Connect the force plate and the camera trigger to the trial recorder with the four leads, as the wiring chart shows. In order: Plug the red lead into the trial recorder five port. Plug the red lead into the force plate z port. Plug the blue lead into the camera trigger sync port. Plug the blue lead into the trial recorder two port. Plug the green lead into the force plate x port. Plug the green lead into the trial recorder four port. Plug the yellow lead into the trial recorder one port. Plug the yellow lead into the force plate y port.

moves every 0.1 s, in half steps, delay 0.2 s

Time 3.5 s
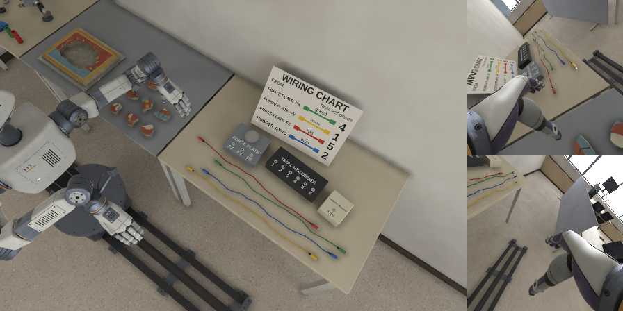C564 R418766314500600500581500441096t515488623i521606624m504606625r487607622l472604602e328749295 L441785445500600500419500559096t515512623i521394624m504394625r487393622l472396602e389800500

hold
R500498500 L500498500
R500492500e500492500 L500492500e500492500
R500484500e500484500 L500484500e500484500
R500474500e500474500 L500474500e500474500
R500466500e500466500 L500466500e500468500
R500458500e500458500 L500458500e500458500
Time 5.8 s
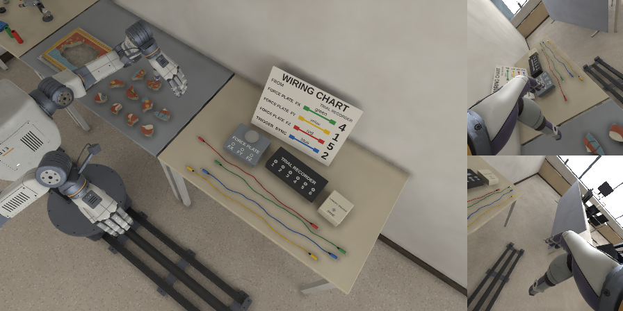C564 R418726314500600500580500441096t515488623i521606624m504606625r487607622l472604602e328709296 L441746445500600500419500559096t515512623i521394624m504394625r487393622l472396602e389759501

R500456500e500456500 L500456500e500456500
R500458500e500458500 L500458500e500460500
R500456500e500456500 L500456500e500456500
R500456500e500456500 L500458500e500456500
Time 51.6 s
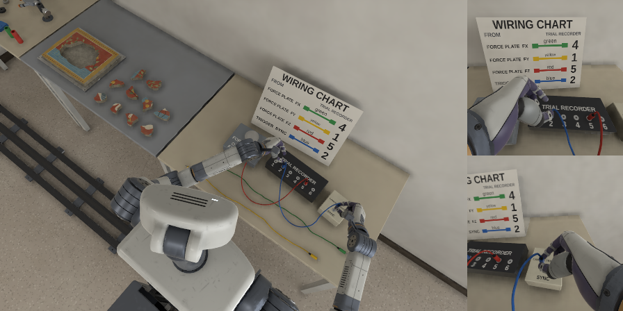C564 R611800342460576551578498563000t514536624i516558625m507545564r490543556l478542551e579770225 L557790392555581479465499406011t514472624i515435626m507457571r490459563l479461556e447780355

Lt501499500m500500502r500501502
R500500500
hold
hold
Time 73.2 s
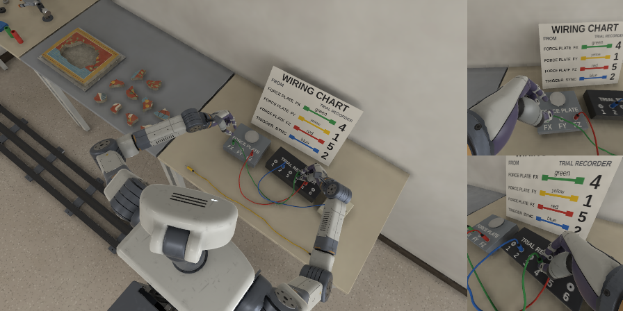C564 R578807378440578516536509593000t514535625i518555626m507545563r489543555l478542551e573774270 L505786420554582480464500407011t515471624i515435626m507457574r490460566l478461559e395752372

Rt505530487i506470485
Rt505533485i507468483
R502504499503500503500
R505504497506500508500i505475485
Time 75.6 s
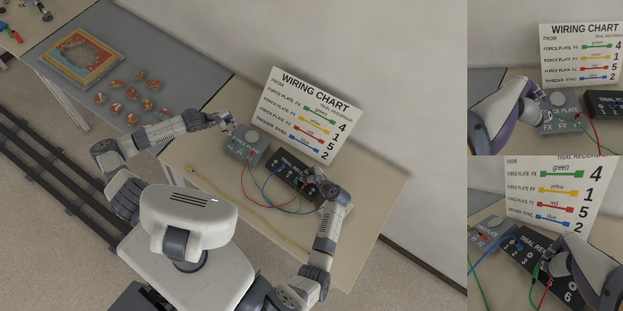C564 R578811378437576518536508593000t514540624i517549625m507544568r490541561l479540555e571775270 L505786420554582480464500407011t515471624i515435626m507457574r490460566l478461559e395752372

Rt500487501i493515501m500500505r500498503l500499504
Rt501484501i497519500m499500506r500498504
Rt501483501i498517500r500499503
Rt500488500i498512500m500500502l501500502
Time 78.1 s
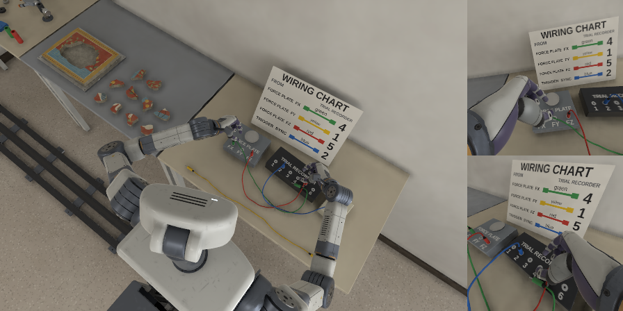C564 R579798376447582521536500593018t515524624i515570625m507544575r490540566l479539560e574774265 L512781410545589490463508408010t515471624i515436626m507457574r490460566l478461559e402757372

R576464468 L601476398537502530500e667538506
R581476467 L606488402537502530500e672524497
R576482468500498500500 L607494405537502530500e672510484
R566484474 L609502407537502530500e669500471
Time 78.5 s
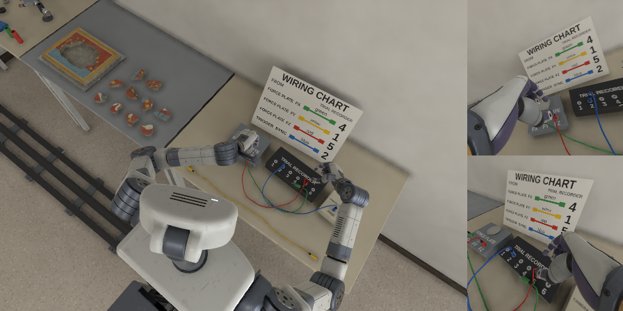C564 R592788370447582521536500593018t515524624i515570625m507544575r490540566l479539560e582769263 L531773389525595516459525413010t515471624i515436626m507457574r490460566l478461559e438768373

R555488477t500504500i500496500 L608508409537502530500e659490462
R543490481 L610520411539502530500e651484449
R534492485t500504500i500496500 L606532417539502530500e638474441
R519496491t500501500 L596556428539502530500e621464444
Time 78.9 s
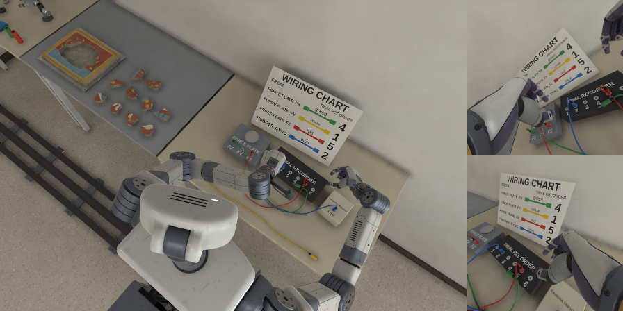C564 R605785365446582521536500593015t515526624i515568625m507544575r490540566l479539560e587765262 L552774371506591540452538421010t515471624i515436626m507457574r490460566l478461559e470766366

Rt500511497i501489497m500500498r500500498l500500498 L583580445538502528500e600472438
Rt500504499i500496499m500500499r500500499l500500499 L560600474531502524500
Rt501512497i502488497m500500497r500501498l500500498 L538606497522502517500
Rt500499501i500501501m500500501r500500501l500500501 L519594514512500510500
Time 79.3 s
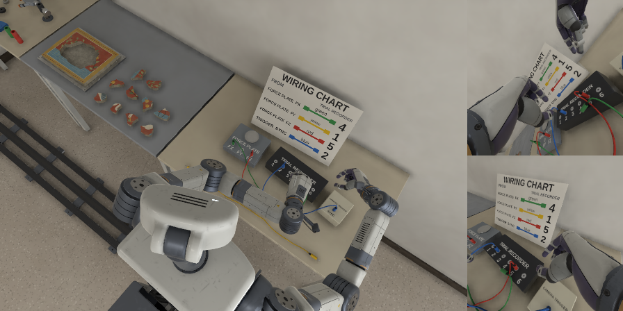C564 R608785364446582521536500593004t515533623i516560624m507544573r490540565l479539559e587764261 L570786359489577563442547433010t515471624i515436626m507457574r490460566l478461559e490762353

Rt501507498i501494498m500500498r500500499l500501499 L508572521
Rt499492502i498509502m500500502r500500502l500500501 L501542517
hold
L499504502498502499500
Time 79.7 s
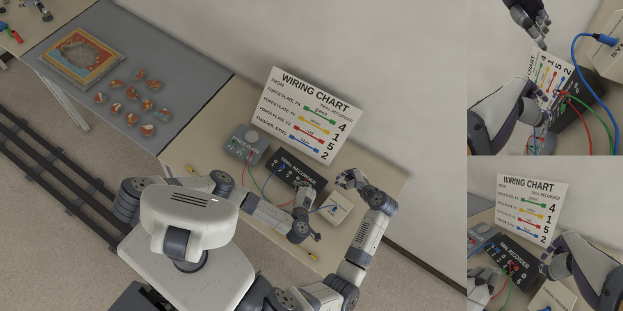C564 R608785364447582521536500593000t516536622i517557623m507544573r490540565l479539559e587764261 L574800361484570570440549437010t515471624i515436626m507457574r490460566l478461559e492763347

hold
hold
L502512509501502496500
L502524515502502492500
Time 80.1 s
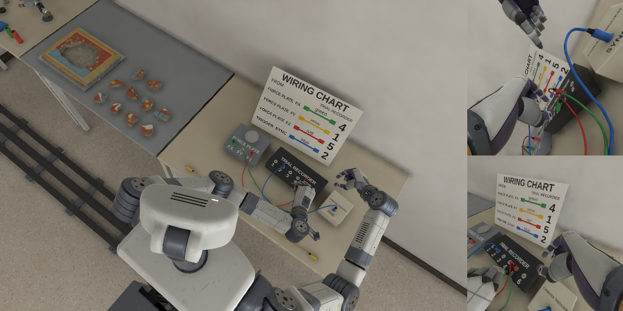C564 R608785364447582521536500593009t515530624i515564625m507544574r490540566l478539559e587764261 L574803362485571569439548437010t515471624i515436626m507457574r490460566l478461559e491764347

L501532519504502493500
L503532518504502493500
L504526516
L503522511
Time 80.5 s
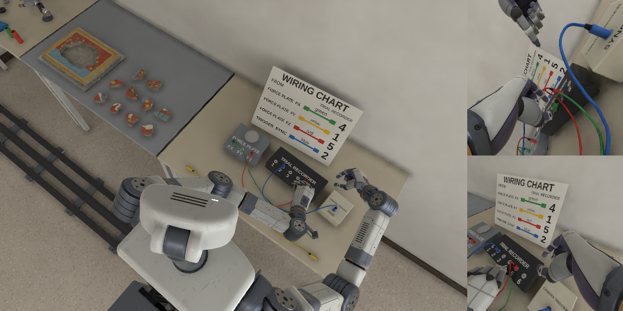C564 R608785364447582521536500593010t515529624i515564625m507544574r490540566l478539559e587764261 L574806364488570570440551438010t515471624i515436626m507457574r490460566l478461559e490765347

L502514507
L501508504
L501504502
hold
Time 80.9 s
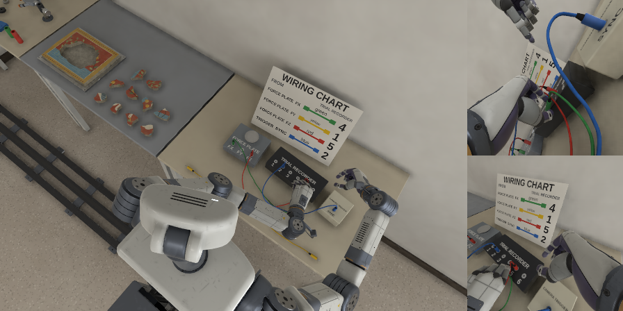C564 R608785364447582521536500593010t515529624i515564625m507544574r490540566l478539559e587764261 L575811367490570571441553439010t515471624i515436626m507457574r490460566l478461559e490766346

hold
Lt500496500i501506500
hold
Lt500496500i501506500
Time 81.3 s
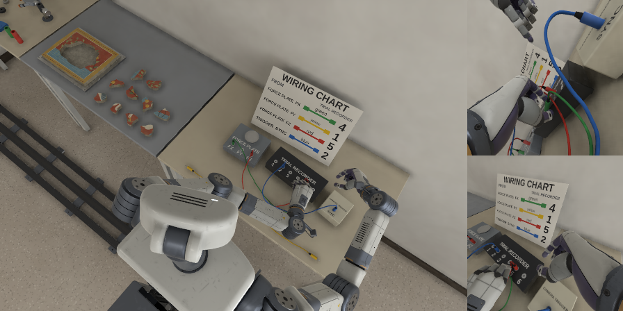C564 R608785364447582521536500593010t515529624i515564625m507544574r490540566l478539559e587764261 L575811367490570571441553439009t515470624i515437626m507457574r490460566l478461559e490766346

Lt500496500i501506500
Lt500496500i500506500
Lt500496499i500506498
Lt501490497i502512495m500500498r500500498l500500498
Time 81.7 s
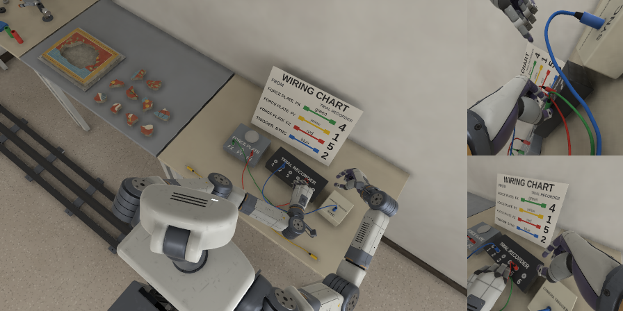C564 R608785364447582521536500593010t515529624i515564625m507544574r490540566l478539559e587764261 L575811367490570571441553439003t515467625i516442626m507457574r490460566l478461559e490766346

Lt502483494i503517492m500500497r500500497l501500497
Lt502481494i503518493m500500497
Lm500500497r500500497l501499497
Lm500500497r500500497
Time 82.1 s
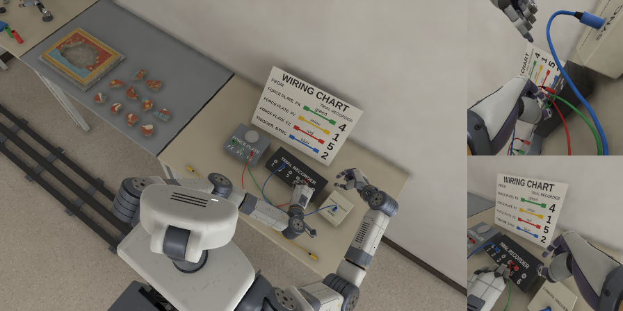C564 R608785364447582521536500593010t515529624i515564625m507544574r490540566l478539559e587764261 L575811367490570571441553439001t515467624i516445625m507457571r490460563l479461557e490766346

Lm500500497l500499498
Li503518493m500500497r500500497l500500498
hold
L498490499t502481494m500500497r500499497l500499498
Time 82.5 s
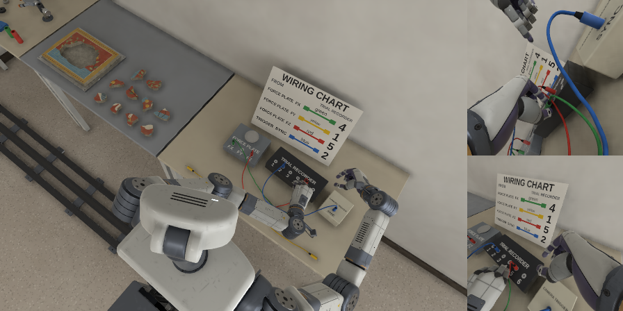C564 R608785364447582521536500593010t515529624i515564625m507544574r490540566l478539559e587764261 L575811367490570571441553439000t514466625i516445626m507456568r490460560l479460554e490766346

L497472497499500498500
L496456501495496488500m500500497l500499498
L494448505486490471500m500499498r499499499l500499499
L493452510480484456500
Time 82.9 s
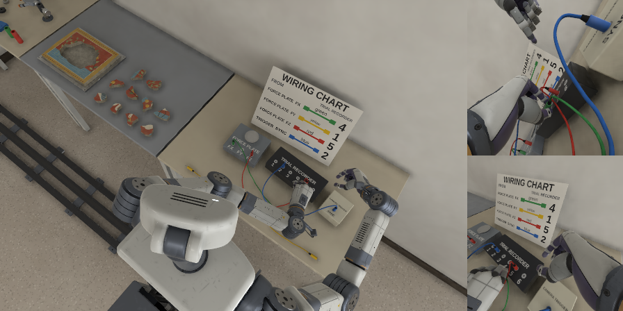C564 R608785364446582521536500593010t515529624i515564625m507544574r490540566l478539559e587764261 L575807367491571570443554438000t514466625i516446626m507456565r490459557l478459552e489766348

L492460512477482451500e479504521
L494468513477482450500m500499499r500499499e486496527
L496470513477482450500e490486535
L494474513477482450500e491482539
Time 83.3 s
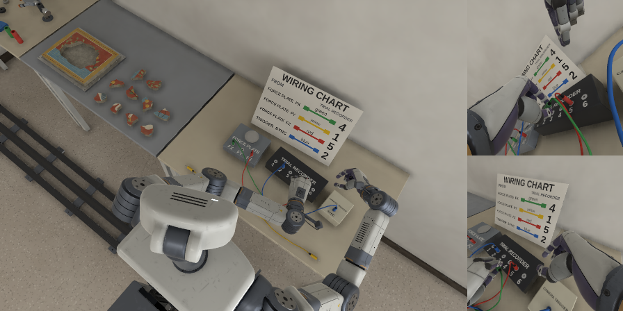C564 R608785364446582521536500593010t515529624i515564625m507544574r490540566l478539559e587764261 L574800368506580560464558426001t513466625i516446626m507455563r490458557l478458551e485766351

L494478513475482449500e488486534
L494484515475482449500e479506515
L495488515475482451500t505481493e471522498
L495494515477482451500e469526491
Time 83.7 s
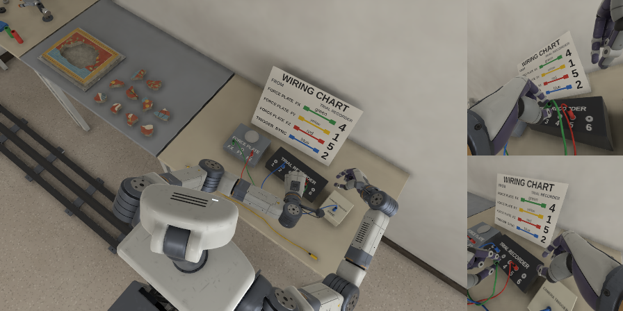C564 R608785364446582521536500593010t515529624i515564625m507544574r490540566l478539559e587764261 L574794371531582547497550414001t512466625i516446626m507455563r490458556l478458551e482764359

L497498518477482450500e471524492
L498506522477482450500e471522492
L500514521477482450500e472524490
L500524521477482451500e473524486
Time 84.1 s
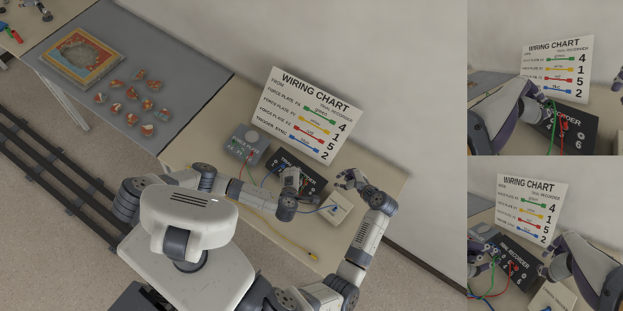C564 R608785364446582521536500593010t515529624i515564625m507544574r490540566l478539559e587764261 L574793373550577540520535408001t513466624i516446626m507455563r490458556l478458551e477768358

L500536521479484452500e474524482
L499544516484488464500e478520483
L499546510491492481500e487514486
L501534502
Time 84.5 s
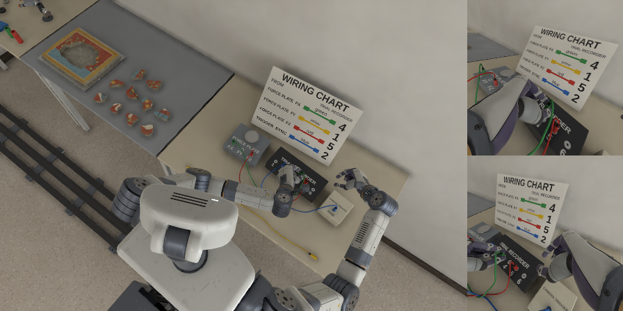C564 R608785364447582521536500593010t515529624i515564625m507544574r490540566l478539559e587764261 L575798378569563536538511408001t513466624i516446626m507455563r490458556l478458551e472773355

L501518498
hold
hold
hold
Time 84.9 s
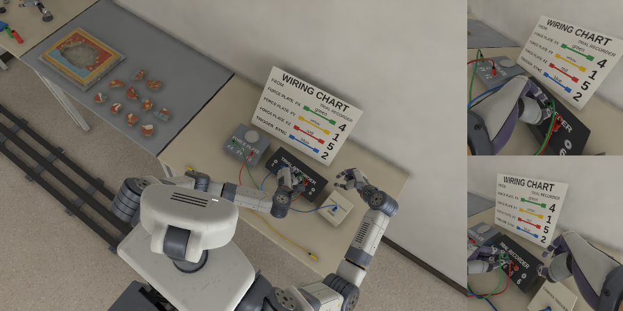C564 R608785364446582521536500593010t515529624i515564625m507544574r490540566l478539559e587764261 L575804378571560536541507409001t513466624i516446626m507455563r490458556l478458551e471775353

L501504502490500497500t506477492i504521491
L503508503483500495500t507469487i506529485
L501508502484500497500t507468486i506530484
hold
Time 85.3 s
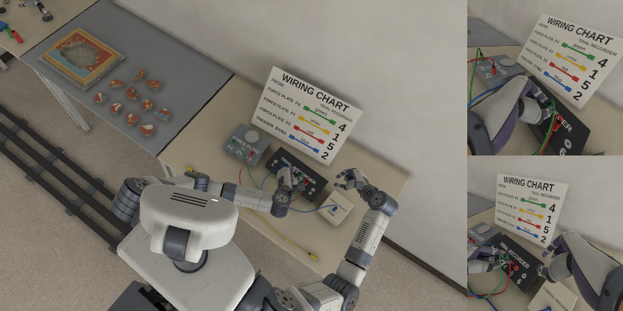C564 R608785364447582521536500593010t515529624i515564625m507544574r490540566l478539559e587764261 L575805378572561533541501409001t513466624i516446626m507455563r490458556l478458551e470775353

Lt507468486
hold
hold
hold
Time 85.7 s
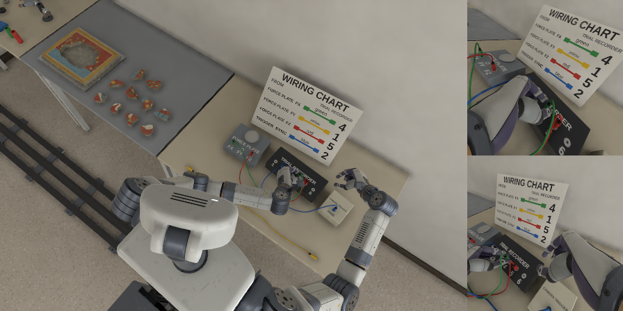C564 R608785364447582521536500593010t515529624i515564625m507544574r490540566l478539559e587764261 L575805378572562531541498409000t513466624i517446626m507455563r490458556l478458551e470775353

L501500498
L501502498
L501506498
L500510500
L500512500
L500510500
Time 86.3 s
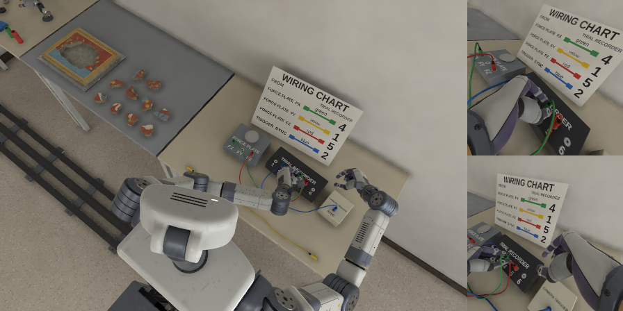C564 R608785364447582521536500593010t515529624i515564625m507544574r490540566l478539559e587764261 L575806378572562531541498409000t513465624i517446626m507455563r490458556l478458551e470775352

Lt508468486
hold
hold
L500504500
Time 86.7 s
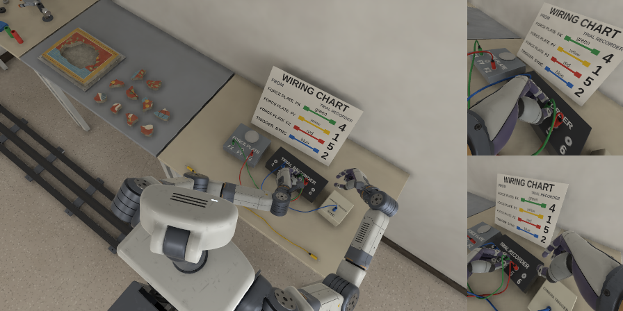C564 R608785364447582521536500593010t515529624i515564625m507544574r490540566l478539559e587764261 L575807378572562531541498409000t513466624i517446626m507455563r490458556l478458551e470775352

L499506502
L499512502
L499516502
L498518499
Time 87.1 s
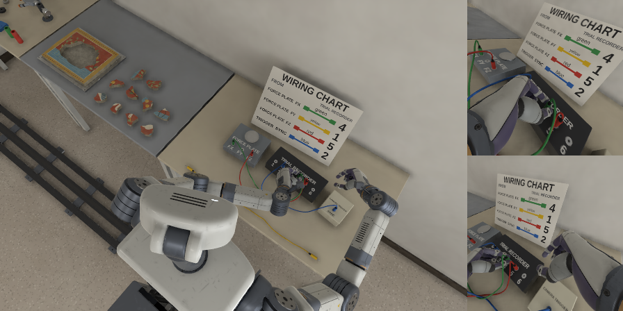C564 R608785364447582521536500593010t515529624i515564625m507544574r490540566l478539559e587764261 L575807378572562531541498409000t514466624i517446626m507455563r490458556l478458551e470775352

L498520499
L498524499
L500526500
hold
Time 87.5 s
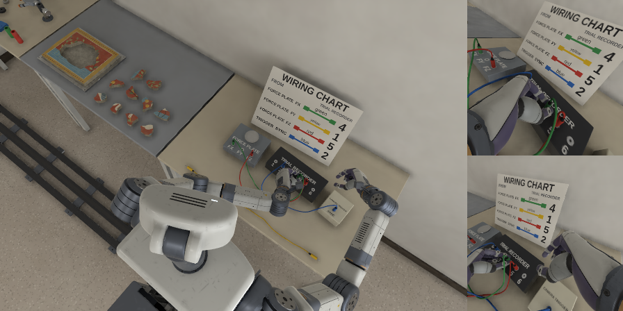C564 R608784364447582521536500593010t515529624i515564625m507544574r490540566l478539559e587764261 L575809378572561531541498409000t516466625i517446626m507455563r490458556l478458551e470776351

hold
L500516500
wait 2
L500508500499500502500t501483494i502516493
L498502501500500500500t499500500i500501500e498496508
